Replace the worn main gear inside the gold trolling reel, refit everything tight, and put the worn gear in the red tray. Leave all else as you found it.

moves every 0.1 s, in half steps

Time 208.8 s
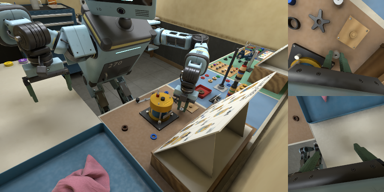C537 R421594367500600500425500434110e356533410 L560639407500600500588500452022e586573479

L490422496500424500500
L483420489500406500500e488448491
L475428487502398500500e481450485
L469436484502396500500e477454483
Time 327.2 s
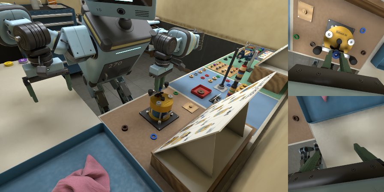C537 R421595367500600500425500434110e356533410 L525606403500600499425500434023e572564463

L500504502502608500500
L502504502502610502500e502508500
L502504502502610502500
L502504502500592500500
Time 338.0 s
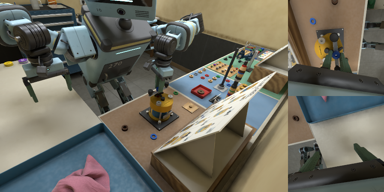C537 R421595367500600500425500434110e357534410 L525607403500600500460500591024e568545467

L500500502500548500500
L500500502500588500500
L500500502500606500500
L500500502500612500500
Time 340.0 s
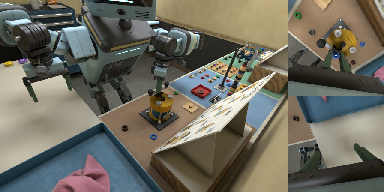C537 R421595367500600500425500434110e357534411 L525607403500600500465500406024e572564463

L500502502502608500500
L500502502502610500500e500504500
L500502502500610500500
L500502502500610500500
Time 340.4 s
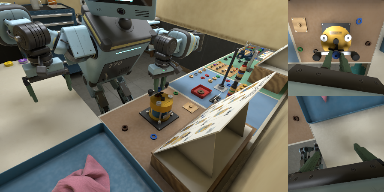C537 R421595367500600500425500434110e356533410 L525607403500600500407500463024e572566463

L500502502502610500500
L500502502502602500500
L500502502502564500500
hold
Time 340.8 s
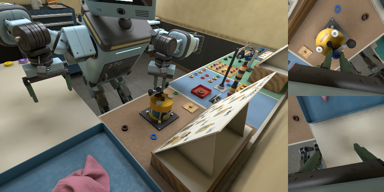C537 R421595367500600500425500434110e356533410 L525607403500600500405500531024e572568462

hold
hold
L500502502500498500510
L500502502500490500500
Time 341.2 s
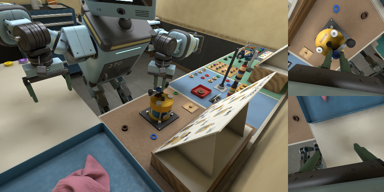C537 R421595367500600500425500434110e356533410 L525607403500600500405500532030e572568462

L500500500502450500500
L500500500502412500500
L500500500500396500500
L500500500500392500500e502486504
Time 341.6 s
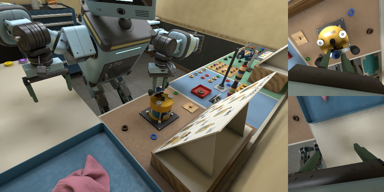C537 R421595367500600500425500434110e356533410 L525607403500600500403500476034e572567462

L500498500500392500500
L500498500500392500500
L500500500500394500500
L500500500500394498500
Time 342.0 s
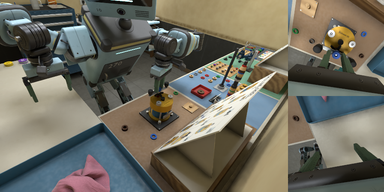C537 R421595367500600500425500434110e356534411 L525607403500600500451500413034e572564463

L500500500500392498500
L500500500500392500500
L500500500500392500500e498484502
L500500500500392500500
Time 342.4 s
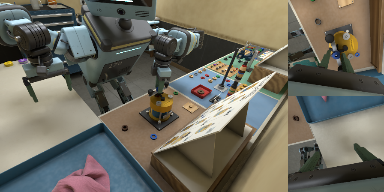C537 R421595367500600500425500434110e356534411 L525607403500600500531500405034e572562463

L500500500500394500500
L500500500500392500500
L500498500500392498500
L500500500500400498480e496478504
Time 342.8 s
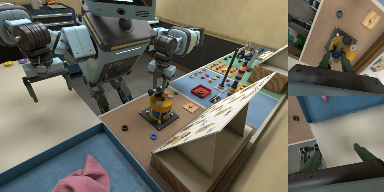C537 R421595367500600500425500434110e356533410 L525607403500600500591500458034e571559464

L500500500500438500500
L500498500500476500500
L500500500
L500500500500508500500
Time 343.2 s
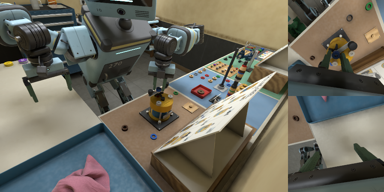C537 R421595367500600500425500434110e356534411 L525607403500600500599500485024e571557464

L500500500500546500500
L500500500500582502500
L500500500500598502500
L500500500500602502500
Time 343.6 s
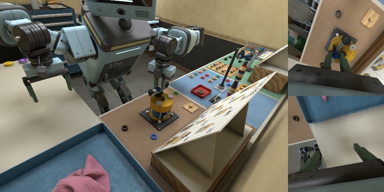C537 R421595367500600500425500434110e356534411 L525607403500600500578500438023e572560464

L498500500500602502500
L498500500500600502500
L498500500500600502500
L498500502500602502500e502508500
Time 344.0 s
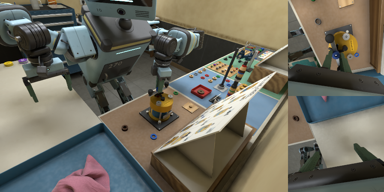C537 R421595367500600500425500434110e357534411 L525607403500600500513500401023e572563463

L498500502500602502500
L498500502500602502500
L498500502500602502500
L498500502500600502500
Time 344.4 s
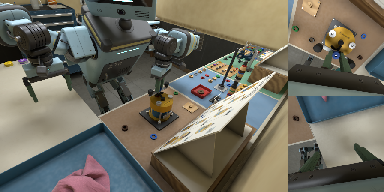C537 R421595367500600500425500434110e357534411 L525607403500600500448500415023e572565463

L498500502500602502500
L500502502500600500500e500506498
L500500502500592500500
L500500502502584500500
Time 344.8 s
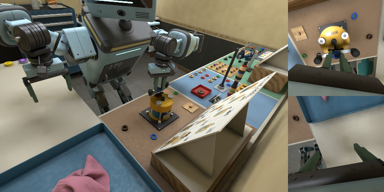C537 R421595367500600500425500434110e357535411 L525607403500600500402500480023e572567462

L500500502502582500500
L500502500500576502500
L500502500500548502500
hold
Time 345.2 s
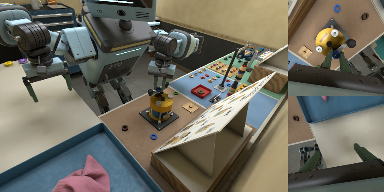C537 R421595367500600500425500434110e357534411 L525607403500600500405500530023e572569462

hold
hold
L500500500500502500513
hold
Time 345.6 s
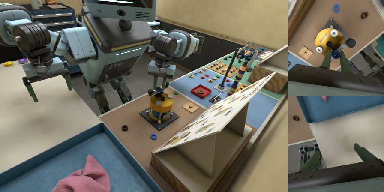C537 R421595367500600500425500434110e357535411 L525607403500600500405500531027e572569462

hold
hold
L500490500
Re500500500 L500472500e498464504
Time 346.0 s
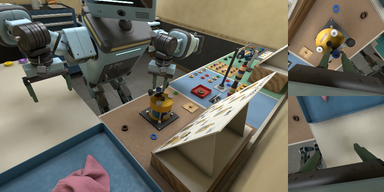C537 R421595367500600500425500434110e357535411 L525605403500600500405499532036e572568462

L501456512500486500512e501448514
L506446534500464500500e513446529
L509444557500440500534e520426549
L512442573500416498500e527422567
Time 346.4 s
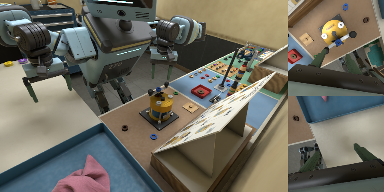C537 R421595367500600500425500434110e357535411 L527593412500600500400500497069e574555469

L514442583500406500518e528438572
L514450585502412500500e526452571
L512460573502430500500e521462563
L509472551500456500500e514476545
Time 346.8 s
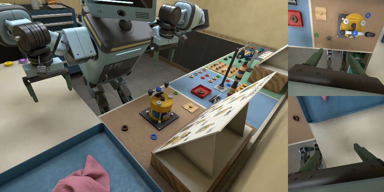C537 R421594367500600500425500434110e357535411 L529583429500600500419500442080e580543484

L504484530500478500500e509488526
L501496512e502496508
hold
L500500500502500500500
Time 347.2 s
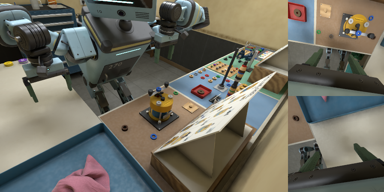C537 R421595367500600500425500434110e357535411 L530582431500600500422500437080e581541488

hold
hold
hold
hold
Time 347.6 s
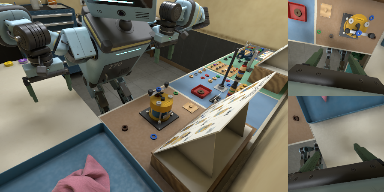C537 R421595367500600500425500434110e357535411 L530582431500600500422500437080e581541487

hold
hold
hold
hold
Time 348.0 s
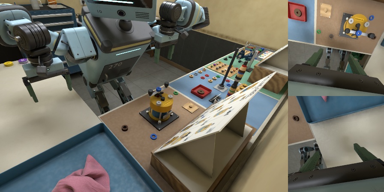C537 R421595367500600500425500434110e357535411 L530582431500600500422500437080e581541487

done
